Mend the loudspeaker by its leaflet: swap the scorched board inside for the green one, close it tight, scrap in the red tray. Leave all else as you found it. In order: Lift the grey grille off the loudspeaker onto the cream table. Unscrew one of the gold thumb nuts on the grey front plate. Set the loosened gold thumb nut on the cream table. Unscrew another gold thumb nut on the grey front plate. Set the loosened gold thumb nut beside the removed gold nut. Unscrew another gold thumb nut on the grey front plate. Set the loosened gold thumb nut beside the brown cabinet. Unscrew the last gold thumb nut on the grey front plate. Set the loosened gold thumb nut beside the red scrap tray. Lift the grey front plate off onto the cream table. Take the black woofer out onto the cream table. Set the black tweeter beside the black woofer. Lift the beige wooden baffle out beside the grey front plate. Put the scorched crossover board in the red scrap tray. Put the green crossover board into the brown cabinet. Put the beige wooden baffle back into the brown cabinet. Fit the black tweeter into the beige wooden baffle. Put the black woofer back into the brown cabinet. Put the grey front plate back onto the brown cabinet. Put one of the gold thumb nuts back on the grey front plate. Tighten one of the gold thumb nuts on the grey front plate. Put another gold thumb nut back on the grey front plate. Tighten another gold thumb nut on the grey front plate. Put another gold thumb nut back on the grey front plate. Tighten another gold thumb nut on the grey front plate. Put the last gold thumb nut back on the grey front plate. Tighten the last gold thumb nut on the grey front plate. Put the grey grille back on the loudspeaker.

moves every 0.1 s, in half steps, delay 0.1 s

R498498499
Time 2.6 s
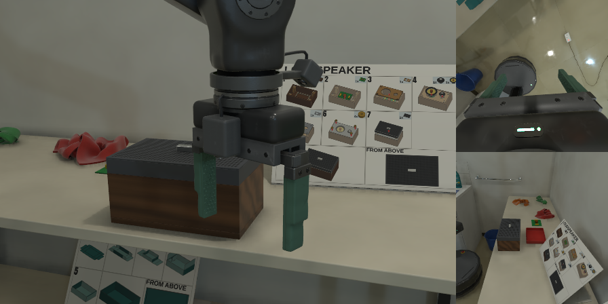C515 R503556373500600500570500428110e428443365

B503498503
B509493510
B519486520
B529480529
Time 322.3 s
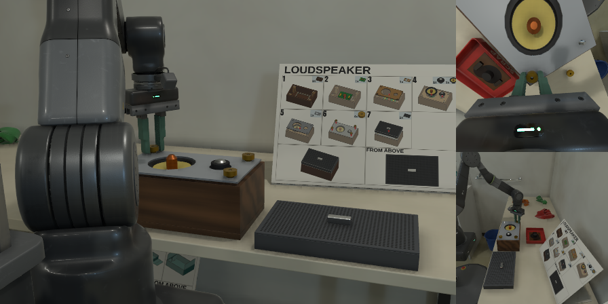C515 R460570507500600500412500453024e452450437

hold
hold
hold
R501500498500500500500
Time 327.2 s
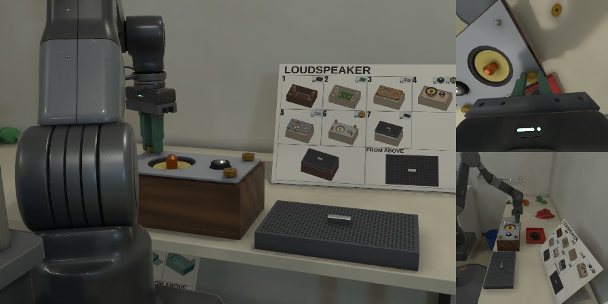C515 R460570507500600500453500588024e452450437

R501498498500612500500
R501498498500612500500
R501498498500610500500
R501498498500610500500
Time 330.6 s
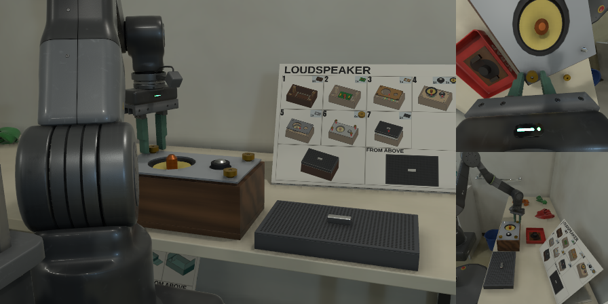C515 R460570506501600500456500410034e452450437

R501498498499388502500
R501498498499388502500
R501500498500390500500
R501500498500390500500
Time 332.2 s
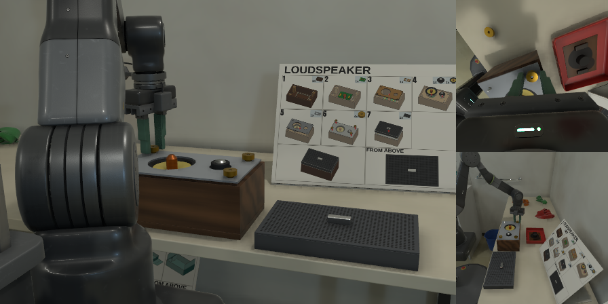C515 R460570506500600500530500595034e452450437

R499498497500388500500
R501498498500388500500
R501498498500390500500
R501498498500390500500
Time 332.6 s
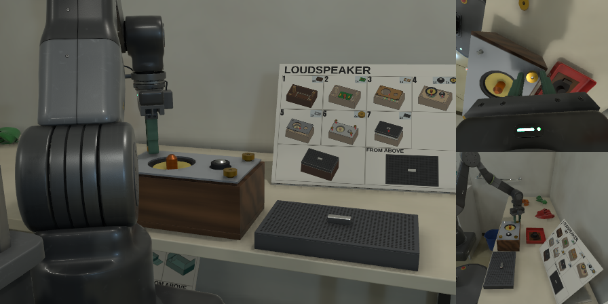C515 R460570506500600500450500587034e452450437

R501500498500388500500
R501500498500388500500
R501498498500398500500
R501498498502436501500
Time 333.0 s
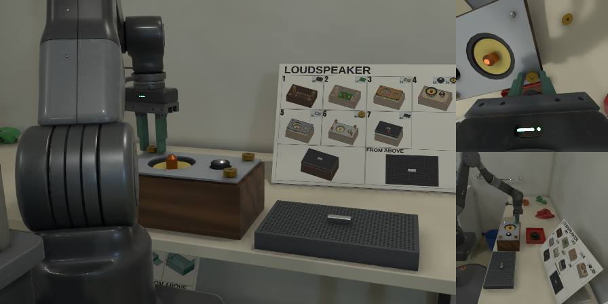C515 R460570506501600500403501525034e452450437

R501498498501476503500
hold
R501498498500500500466
hold
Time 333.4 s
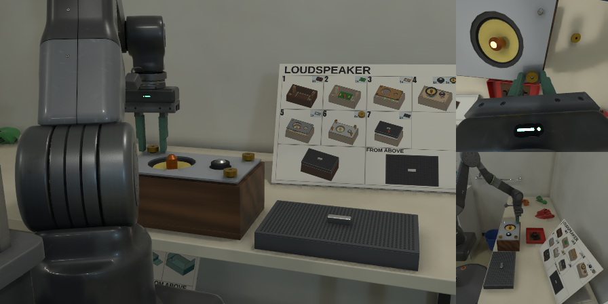C515 R460570506500600500401500514034e452450437

hold
hold
hold
hold
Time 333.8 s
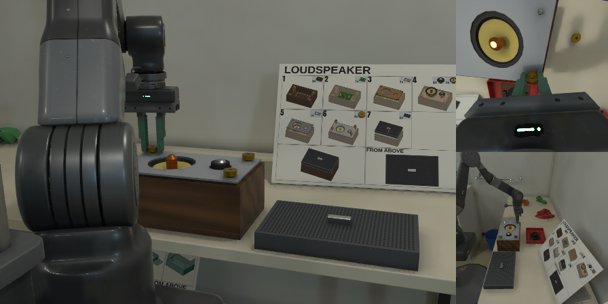C515 R460570507500600500401500514022e452450437

R501498498500508500500
R501498498500544500500
R501498498500582500500
R501498498500600500500
R501498498500604500500
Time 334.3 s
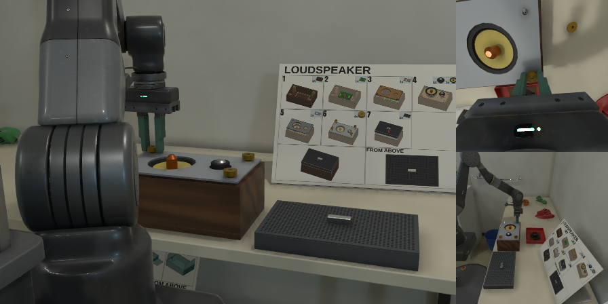C515 R460570507500600500415500552022e452450437

R501498498500604500500
R501498498500604500500
R501498498500604500500
R501498498500604500500
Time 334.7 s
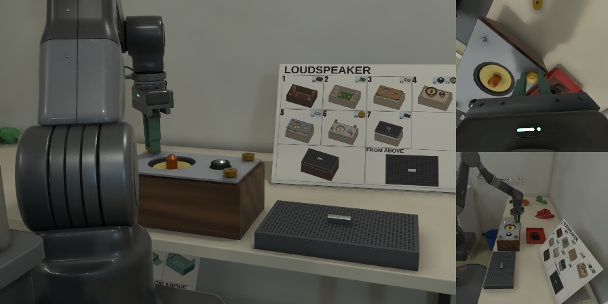C515 R460570507500600500475500597022e452450437

R501498498500604500500
R501498498500604500500
R501498498500606500500
R501498498500606500500
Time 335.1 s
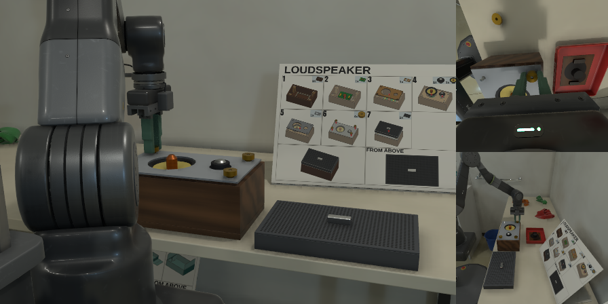C515 R460570507500600500558500581022e452450437

R501498498500604500500
R501498498500604500500
R501498498500604500500
R501498498500604500500
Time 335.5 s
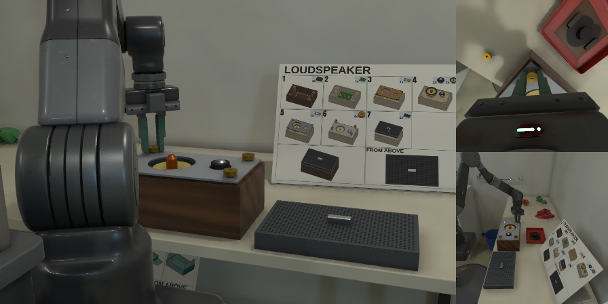C515 R460570507500600500596500527022e452450437

R501498498500604500500
R501498498500604500500
R501498498500604500500
R501498498500606500500
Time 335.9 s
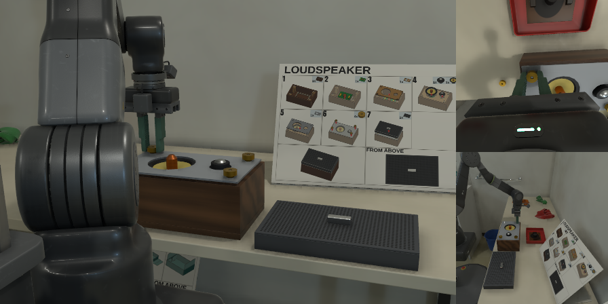C515 R460570507500600500588500452022e452450437

R501498498500606500500
R501498498500604500500
R501498498500604500500
R501498498500600500514
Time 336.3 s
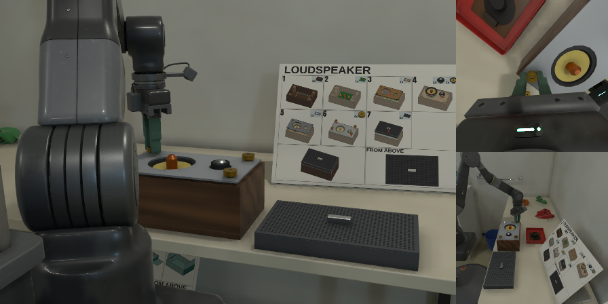C515 R460570507500600500521500402022e452450437

R501498498500566500500
hold
hold
hold
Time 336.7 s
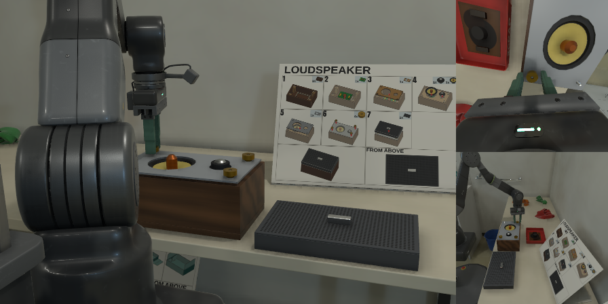C515 R460570507500600500492500400036e452450437

hold
R499478496
R498458495500496500500
R489454494500482500505
R479464493500470500500
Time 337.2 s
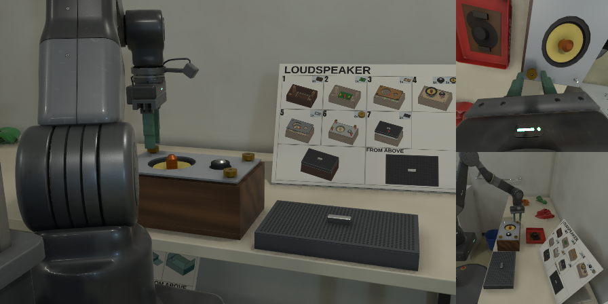C515 R459563506500600500498500400036e452448433

R465480490500466500500
R456494486500464500497
R452502485500464500500
R452504485500464500500
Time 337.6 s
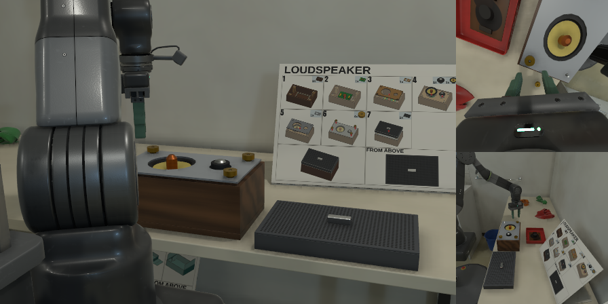C515 R451561504500600500521500402041e449447430

R454506486500464500507
R454510486500466500500
R457516484501466503500
R459522485499464502500
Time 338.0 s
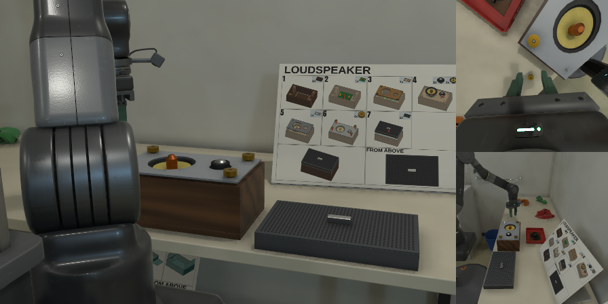C515 R440564501500600500548500412038e445447429

R465530490500464500500
R471538492500466500500
R476542491500466500500
R476542491500464500500
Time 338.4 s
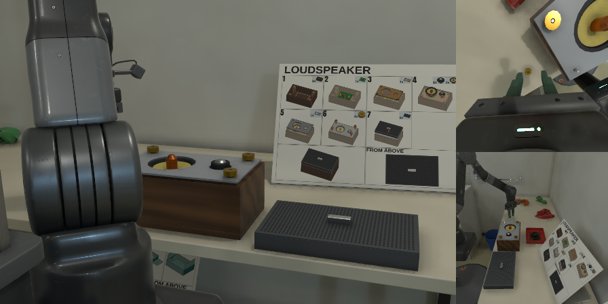C515 R434571500501600500567499426038e440449433

R477542492501464503500
R480542491501466503500
R480542491500466500500
R477542492500464500500
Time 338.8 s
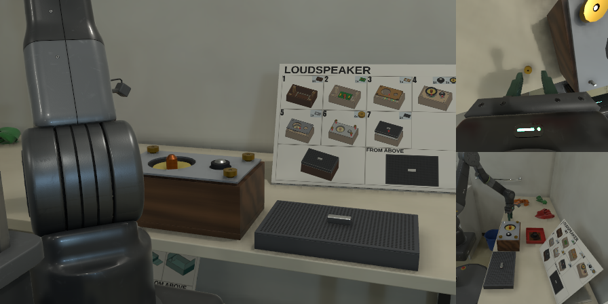C515 R429580498500600500584500446038e436453437

R481538493500468500500
R485532495500474500500
R491518495500484500500
hold
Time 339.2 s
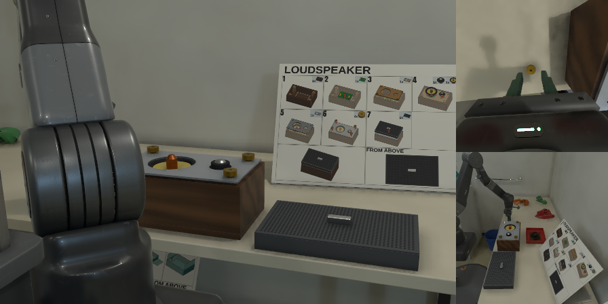C515 R425588497501600500594499466038e432456441

hold
hold
R501512498
R501526498
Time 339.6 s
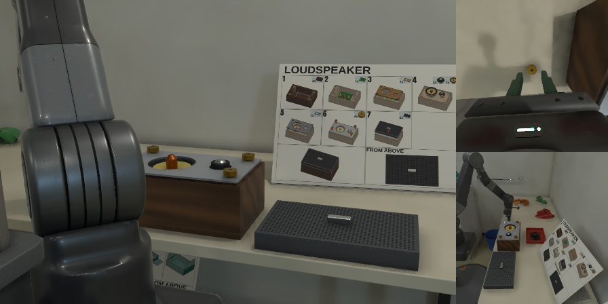C515 R425589497500600500594499467038e432457442

R501532498
R503530499
R503524499
R501518498
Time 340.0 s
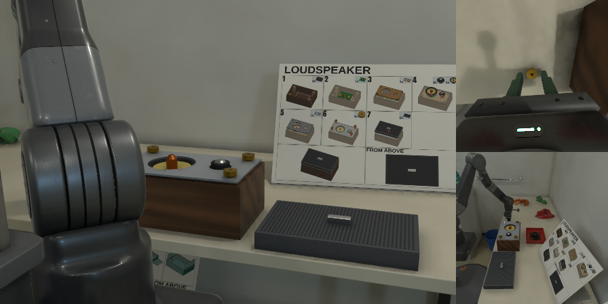C515 R425596497501600500594499467038e430460446

R501508498
hold
hold
R501498498502500501462
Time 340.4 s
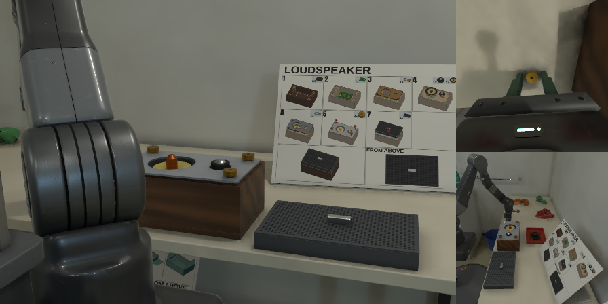C515 R425597497500600500594499467038e430461447

hold
hold
hold
hold
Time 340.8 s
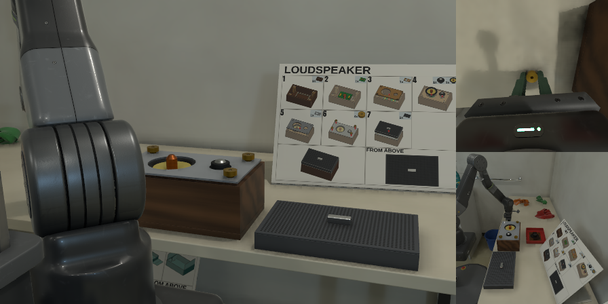C515 R425597497500600500594500467023e430461446

hold
R503480499500492500500
R503460497500480500500
R506450496500470500500
R509450493500466500500
R514450490500464500500
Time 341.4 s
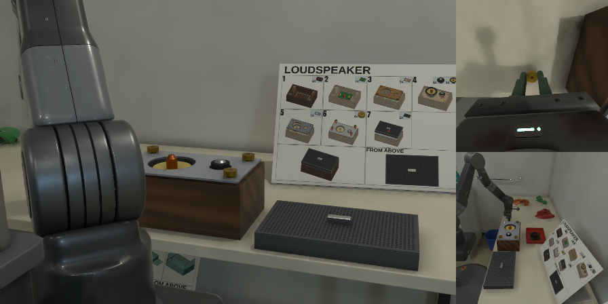C515 R426588496500600500599500486023e433456440

R517452487500464500500
R520454486498462499500
R523456485498462499500
R523456485500464500500
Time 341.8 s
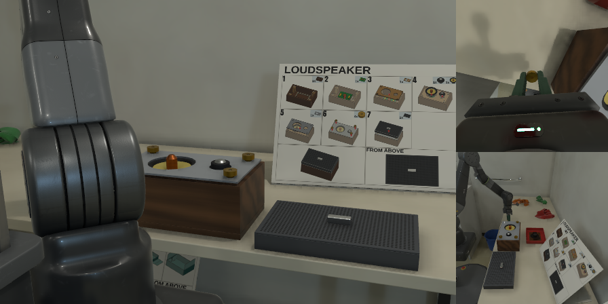C515 R430578494500600500599500514023e438450433

R523456483500464500500
R524456485500462500500
R524456485500462500500
R525458484500464500500
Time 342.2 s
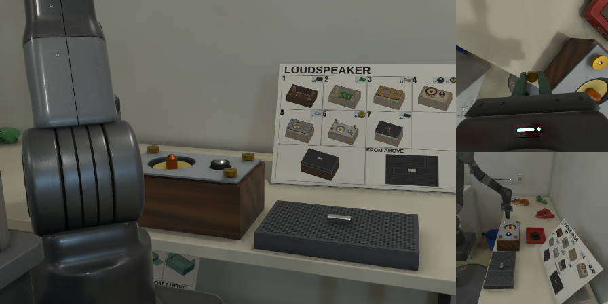C515 R435569491500600500591500540023e443446425

R528460480500464500500
R536468477500464500500
R539478474500462500500
R541486474500462500500
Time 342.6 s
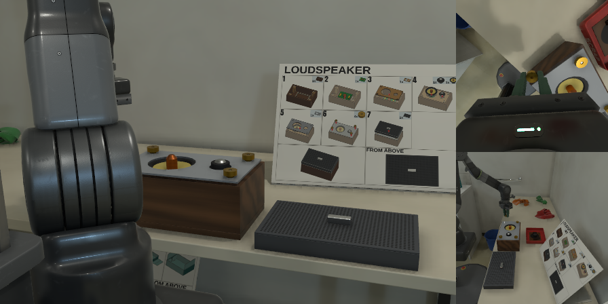C515 R442562486500600500577500564023e448442417

R542490473500464500500
R539492474500468500500
R533492478501472498500
R521496489501482498500
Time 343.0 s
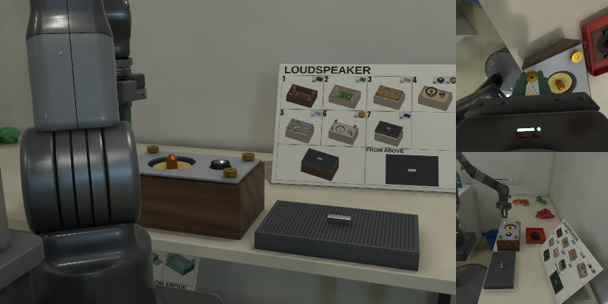C515 R449561482499600500561500579023e451440412

hold
hold
hold
hold
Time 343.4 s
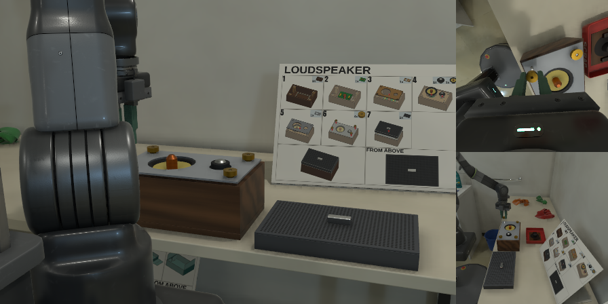C515 R451560481500600500557500582023e451440412

R501498498
R501508498
R503526499
R503534499
R501526498
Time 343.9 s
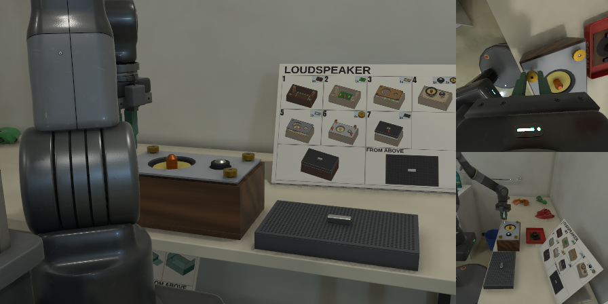C515 R451565481500600500557500582023e451441415

R501516498500500500500
R501512498
R500514500
R501514498
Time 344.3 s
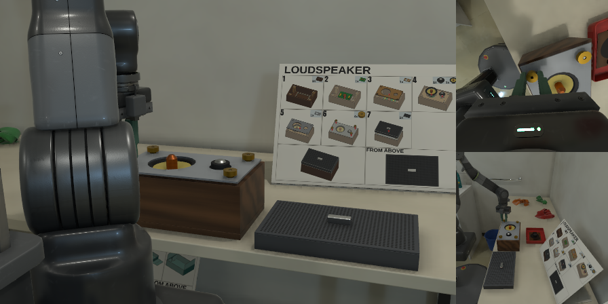C515 R451569481500600500557500582023e450442418

R501510498
R501504498
hold
hold
R501502498500544500500
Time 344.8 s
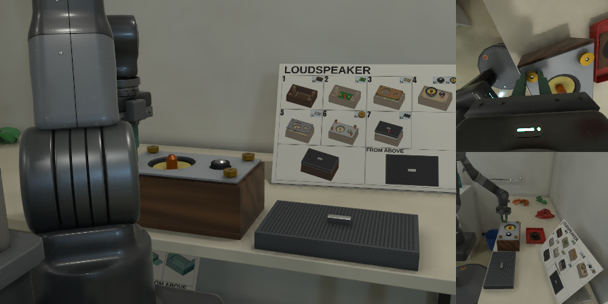C515 R451569481500600500557500582023e450442419

R501502498500590500500
R501502498500608500500
R501502498500608500500
R501502498500608500500
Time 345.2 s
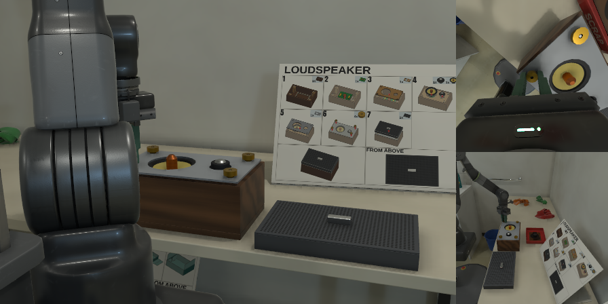C515 R451570481500600500597500525023e450442419

R503502499500610500500
R503502499500610500500
R503502499500610500500
R503502499500610500500
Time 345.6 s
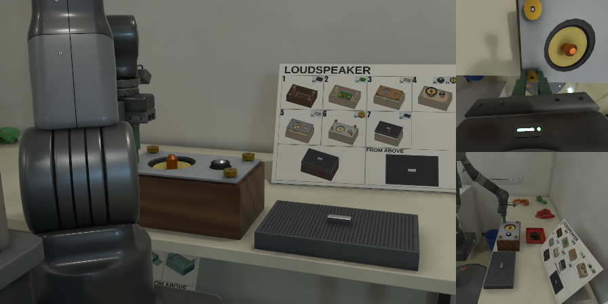C515 R451570481500600500590500457023e450442419

R503502499500610500500
R503502499500608500500
R503502499500608500500
R503502499500610500500
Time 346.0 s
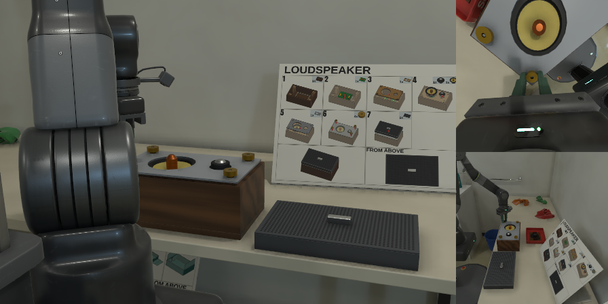C515 R450570481500600500523500403023e450442419

R503502499500610500500
R503502499500610500500
R503502497500610500500
R503500497500608500500
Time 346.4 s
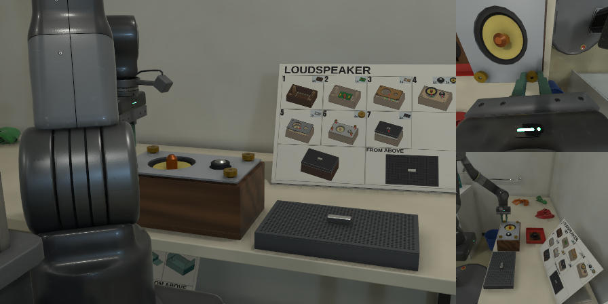C515 R450570481500600500454500411023e450442419

R503502497500602500515
R501502498500566500511
hold
hold
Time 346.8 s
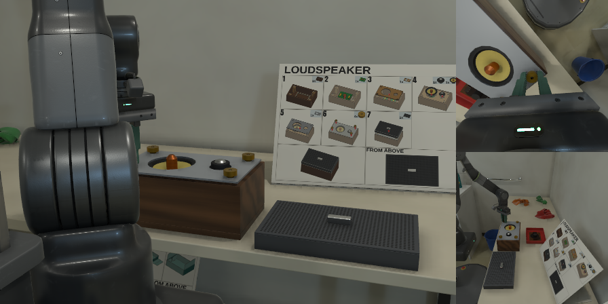C515 R451570481500600500413500451038e450442419

R503498499500492500500
R501498498500454500500
R500498500500414500500
R500500500500394500500
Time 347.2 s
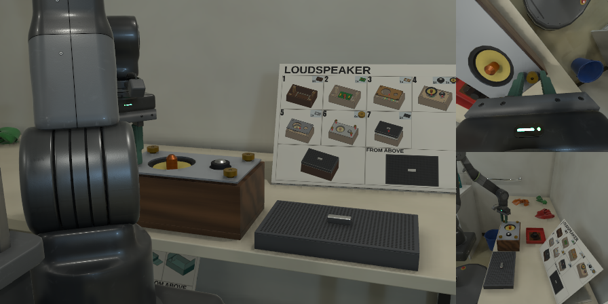C515 R451570481500600500426500433034e450443419

R500500500500390500500
R501498498500390500500
R501498498500388500500
R501500498500388500500
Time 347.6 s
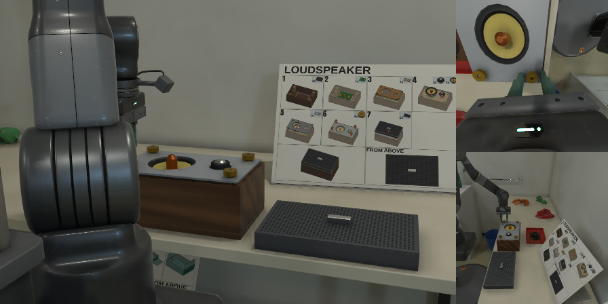C515 R451570481500600500498500400034e450443419

R501500498500390500500
R501498498500390500500
R501498498500390500500
R500500500500388500500
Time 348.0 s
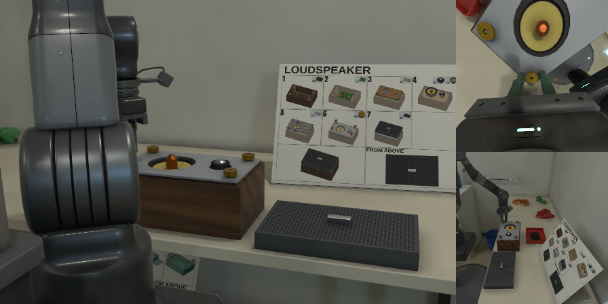C515 R451570481500600500572500431034e450442419

R500500500500388500500
R501500498500390500500
R501498498500390500500
R503498499500390500500
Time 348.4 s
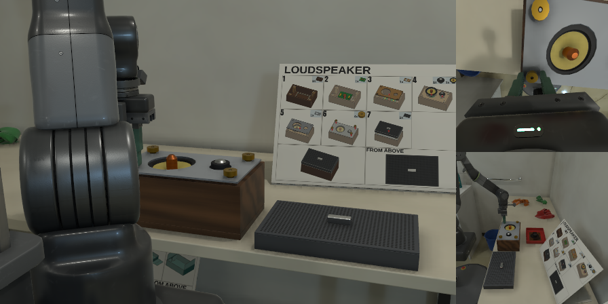C515 R451570481500600500600500506034e450442419

R503498499500388500500
R501500498500388500500
R501500498500390500500
R500500500500390500500
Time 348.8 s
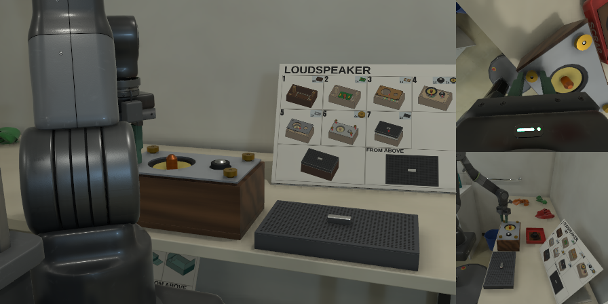C515 R451570481500600500555500583034e450442419

R500498500500390500500
R501498498500390500500
R501500498500388500500
R501500498500388500500
